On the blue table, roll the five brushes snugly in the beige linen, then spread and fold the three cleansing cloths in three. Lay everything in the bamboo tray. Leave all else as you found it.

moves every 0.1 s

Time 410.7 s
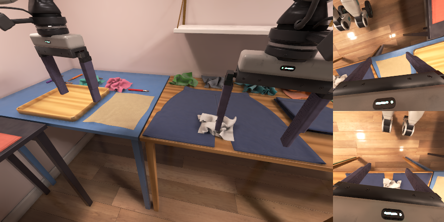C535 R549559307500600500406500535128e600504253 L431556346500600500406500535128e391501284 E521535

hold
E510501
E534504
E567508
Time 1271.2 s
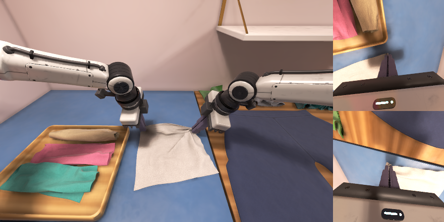C536 R529600352470589534494533406003e601522277 L477598352507594533502467594002e409513295 E508536

R499501512493498499500 L497502507493501501500
R498501513493498499500 L498502507492501501500
R499502512493498500500 L498502506492501500500
R499501511493498500500 L498503506491501500500
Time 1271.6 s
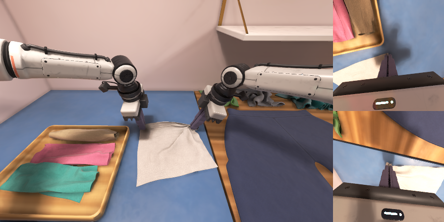C536 R528600357470593522497522403003e594526283 L476599355507597521503479598002e412516298 E508536

R499501510492499500500 L498503506491501501500
R499502510492499500500 L498504506491500502500
R499502509493498499500 L498504505491500501500
R499502507494498499500 L499504504492501501500e516506507
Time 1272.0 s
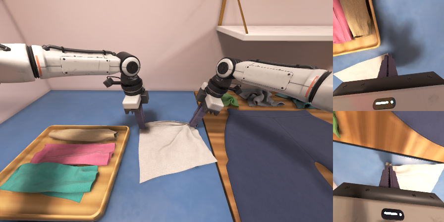C536 R528601361469595510500510401003e582531288 L475601358506600507504493600002e418520301 E508536

R499501506496499500500 L499503503494501501500
R500501504497499500500 L500502502496500501500
L500501501498500500500
L499501500
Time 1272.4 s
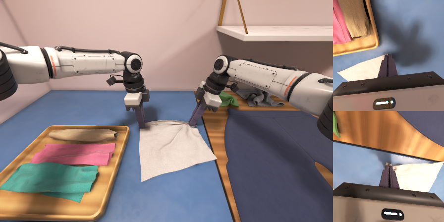C536 R528602363469595504502505400003e576534290 L475602358505600500505500600002e423522303 E508536

hold
hold
R500500500501500499500
R500500500502500497500
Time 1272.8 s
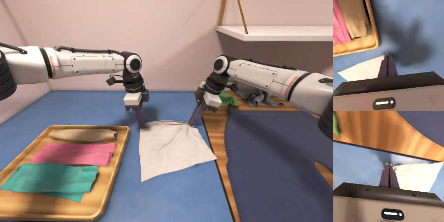C536 R528602363470595505502506400003e576533290 L475602358505600500505500600002e422522303 E508536

R500501501504501494500
R499501500506501492500e503485497
R499501500507501492500
R500501501506501492500
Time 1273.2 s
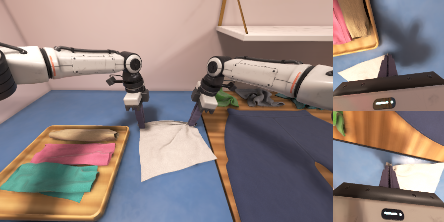C536 R527602363480597514501514401003e577528289 L475602358505600500505500600002e422522303 E508536

R500501502506500493500
R499501504505500494500
R499501507504501496500
R498502509503500498500
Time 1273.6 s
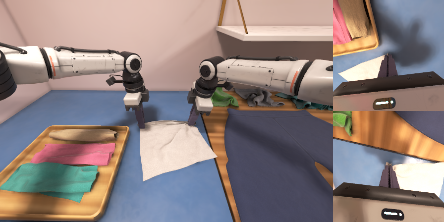C536 R527602365489597521502522402003e576525289 L475602358505600500505500600002e422522303 E508536

R498502510502500499500
R498502511502500499500
R498502511
R498502510501500500500
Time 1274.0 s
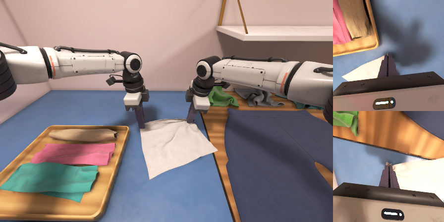C536 R526602369490597524503524403003e572527290 L475602358505600500505500600002e422522303 E508536

R498502509501500500500
R498502509501500500500
R498502508501500500500
R499502505
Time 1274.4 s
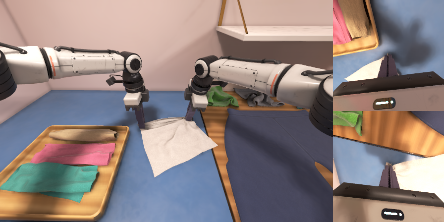C536 R525602373490596525502525403003e568529290 L475602358505600500505500600002e422522303 E508536

R500502503
hold
hold
R500502500
R500501500 L500500500
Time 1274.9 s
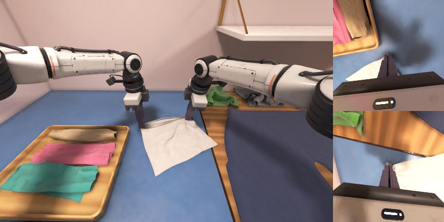C536 R525602373490596525502526403003e568529291 L475602358505600500505500600002e422522303 E508536

R501497497500500501500 L501496500501500500500
R501492493500500503500 L501491499502499500500
R502484488499500505500e520486494 L502483497503499500500
R502478485499500506500e525482490 L503476495504499500500
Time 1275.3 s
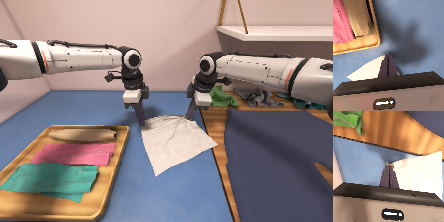C536 R526597369485596525501526403003e574526289 L476596357505600504504496600002e421519302 E508536

R504472481499500506500e527481489 L504469492504499500500
R504468478499500506500e528481487 L504465489504499499500
R504465477499501506500e527481485 L504461486504499499500
R504464476499501505500e524481484 L505458483504500499500
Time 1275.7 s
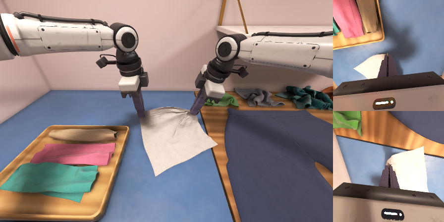C536 R528582360477594525497525403003e586517283 L478580352506599511502489599002e417510297 E508536

R505464475499501504500e521481483 L505457482504500499500
R505463474498501503500e519482482 L504458481504499499500
R505464472498501502500e518483482 L504460478503499499500
R505465470498501502500e518483480 L505461476501500499500
